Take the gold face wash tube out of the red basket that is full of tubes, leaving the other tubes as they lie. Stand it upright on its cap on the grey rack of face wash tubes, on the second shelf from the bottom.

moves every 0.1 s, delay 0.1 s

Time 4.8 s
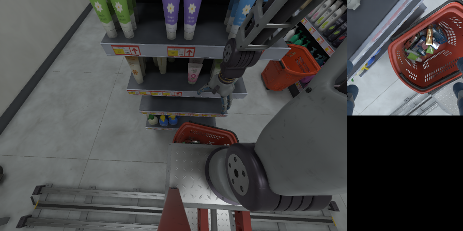C564 R547617324500600505569504428126t518426647i518574647m482574647r482426647e549468283

hold
B500502499
B500508495
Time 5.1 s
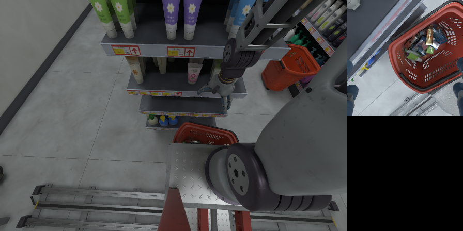C564 R547617324500600505569504428126t518426647i518574647m482574647r482426647e549468283

B500517490
B500527484
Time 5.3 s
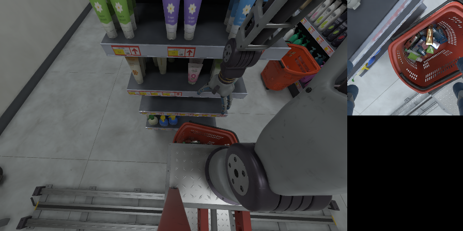C564 R547617324500600505569504428126t518426647i518574647m482574647r482426647e548468283

B499535479
B499543475
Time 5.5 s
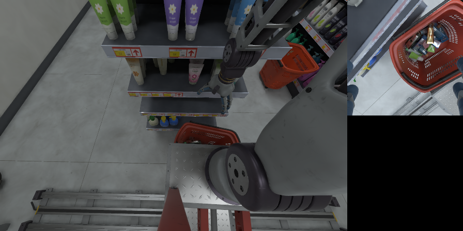C564 R547617324500600505569504428126t518426647i518574647m482574647r482426647e549468283

B498550471
B496556467
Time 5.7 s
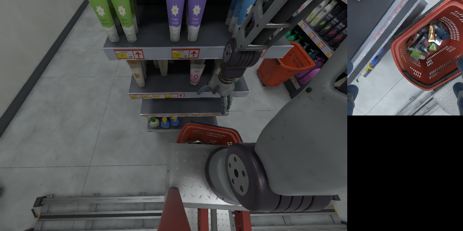C564 R547617324500600505569504428126t518426647i518574647m482574647r482426647e550468283

B495561464
B493566461
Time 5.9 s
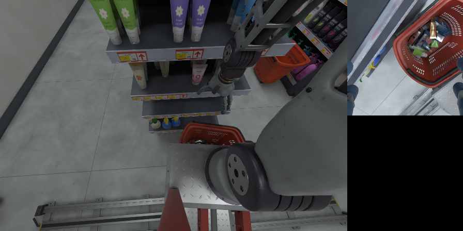C564 R547617324500600505569504428126t518426647i518574647m482574647r482426647e550468283

B490569459
B488571458
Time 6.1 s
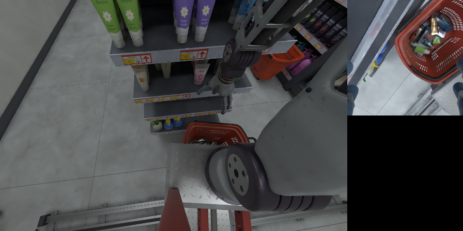C564 R547617324500600505569504428126t518426647i518574647m482574647r482426647e550468284

B486571458
B483571458
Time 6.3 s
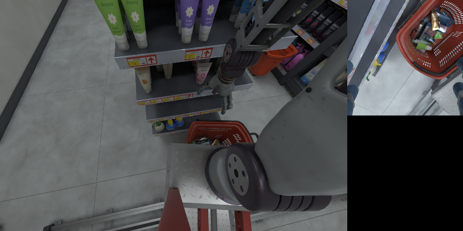C564 R547617324500600505569504428126t518426647i518574647m482574647r482426647e551468284

B482569458
B481566460
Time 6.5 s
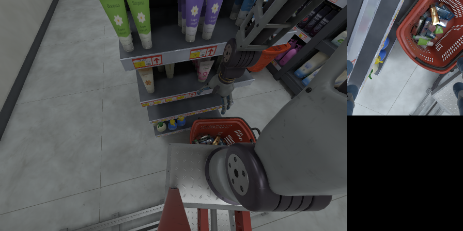C564 R547617324500600505569504428126t518426647i518574647m482574647r482426647e550468284

B479562462
B479557465
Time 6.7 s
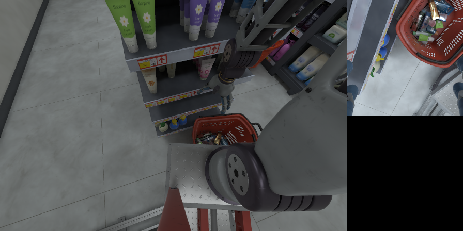C564 R547617324500600505569504428126t518426647i518574647m482574647r482426647e550468284

B480551468
B481544471
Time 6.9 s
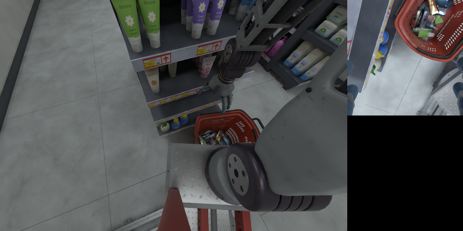C564 R547617324500600505569504428126t518426647i518574647m482574647r482426647e550468284

B484537475
B486529480
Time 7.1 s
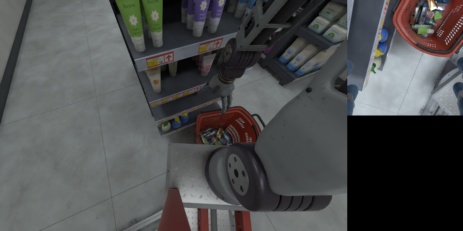C564 R547617324500600505569504428126t518426647i518574647m482574647r482426647e549468284

B489521486
B493514491
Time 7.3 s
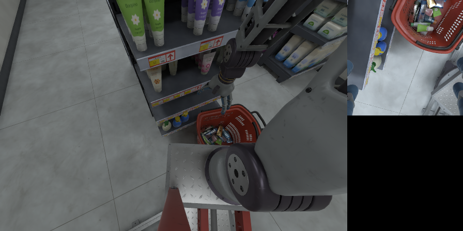C564 R547617324500600505569504428126t518426647i518574647m482574647r482426647e549468284

hold
hold
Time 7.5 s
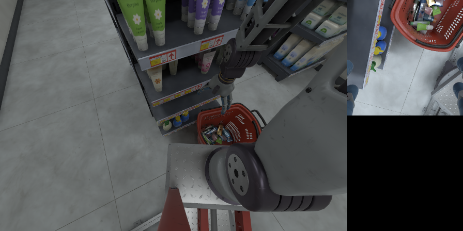C564 R547617324500600505569504428126t518426647i518574647m482574647r482426647e549468283

hold
hold
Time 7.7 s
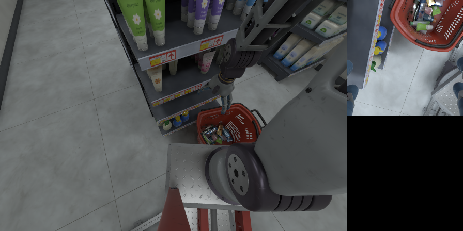C564 R547617324500600505569504428126t518426647i518574647m482574647r482426647e548468283

hold
R500501501
R500505502e500505502
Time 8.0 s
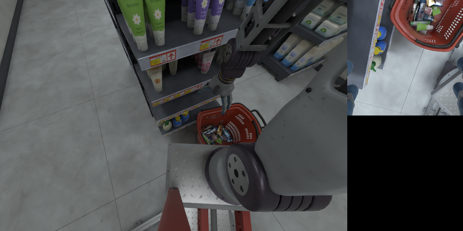C564 R547617324500600505569504428126t518426647i518574647m482574647r482426647e549468283

R500511502e500512502
R500518503e500518503
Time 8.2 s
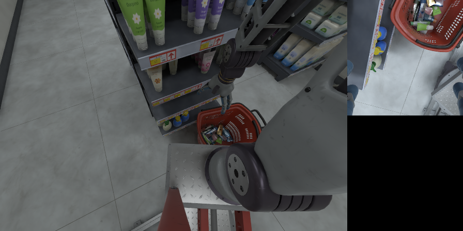C564 R547618325500600505569504428126t518426647i518574647m482574647r482426647e549468283

R500523503e500522506
R500527504e500524510
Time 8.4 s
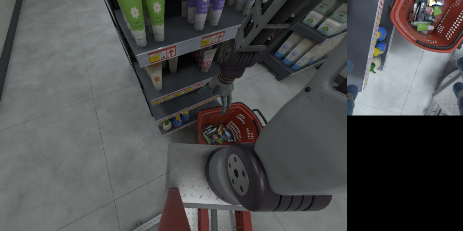C564 R547618325500600505569504428126t518426647i518574647m482574647r482426647e549467284

R500524503e500523507
R500521502e500521503
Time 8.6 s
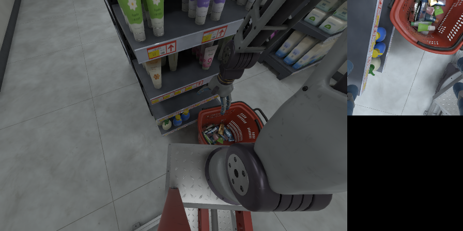C564 R547619325500600505569504428126t518426647i518574647m482574647r482426647e548468285

R500519501e500520499
R500520501e500521499
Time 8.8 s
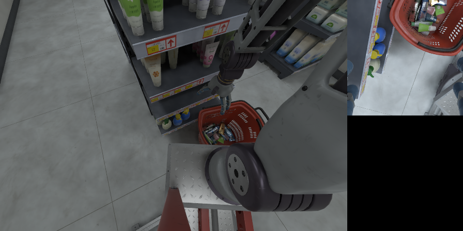C564 R547619325500600505569504428126t518426647i518574647m482574647r482426647e548468285

R500521501e500521500
R500521500e500521501
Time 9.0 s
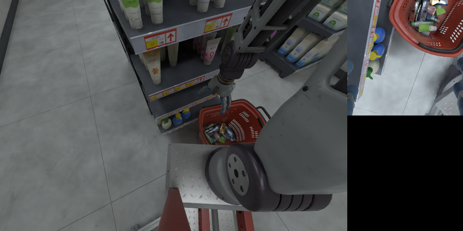C564 R547619325500600505569504428126t518426647i518574647m482574647r482426647e548468285

R500521500e500521501
R500521499e500521500
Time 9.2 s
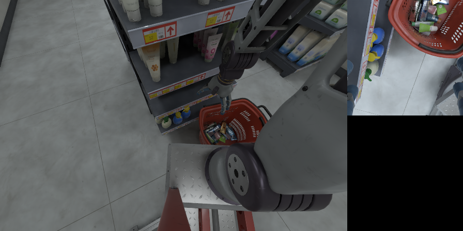C564 R547619325500600505569504428126t518426647i518574647m482574647r482426647e548468285

R500520499e500521498
R500520499e500521498
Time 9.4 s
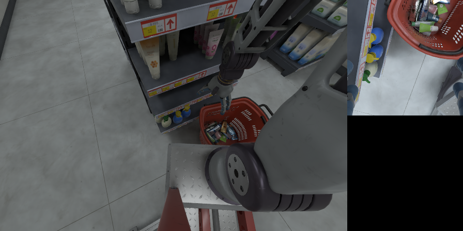C564 R547619324500600505569504428126t518426647i518574647m482574647r482426647e548468285

R500520499e500521498
R500521498e500521499
